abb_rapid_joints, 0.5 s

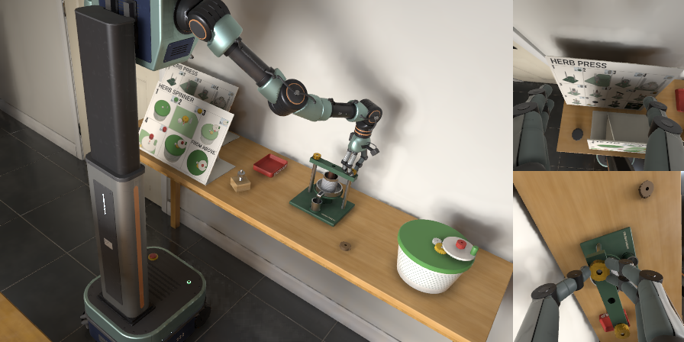R joints 23 45 47 41 -81 167, 450 -628 974, 0 0 -100, -96 27 0, 19, tips 0 -19 145, 12 17 146, -12 17 146. L joints -3 10 139 7 -106 100, 441 259 1162, 50 2 -87, 5 -100 0, 126, tips 0 75 145, 12 -74 147, -12 -74 147. Torso joints 930. Base. Camera -927 -1119 1862, 70 46 -55, 60 -79 10
T_ROB_R: MoveAbsJ [22.9,44.6,47.5,41.1,-81.1,166.6], vmax, fine, tool0;
T_ROB_R: g_MoveTo 18.7;
T_ROB_R: Set_thumb [0.0,-18.8,144.8];
T_ROB_R: Set_index [11.5,16.9,145.7];
T_ROB_R: Set_middle [-11.5,16.9,145.9];
T_ROB_L: MoveAbsJ [-3.2,9.8,139.3,7.1,-105.8,99.6], vmax, fine, tool0;
T_ROB_L: g_MoveTo 126.1;
T_ROB_L: Set_thumb [0.0,75.1,145.4];
T_ROB_L: Set_index [11.5,-74.1,146.5];
T_ROB_L: Set_middle [-11.5,-74.1,146.5];
Set_torso [930.2];
Set_base [0.0,0.0,0.0];

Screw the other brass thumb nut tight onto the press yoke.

T_ROB_R: MoveAbsJ [23.2,44.6,47.3,40.8,-81.2,151.0], vmax, fine, tool0;
T_ROB_R: g_MoveTo 24.3;
T_ROB_R: Set_thumb [0.0,-22.7,145.0];
T_ROB_R: Set_index [11.5,19.1,145.8];
T_ROB_R: Set_middle [-11.5,19.1,146.1];
T_ROB_L: MoveAbsJ [-3.2,9.7,139.3,7.1,-105.8,99.6], vmax, fine, tool0;
Set_base [0.0,-0.1,0.0];
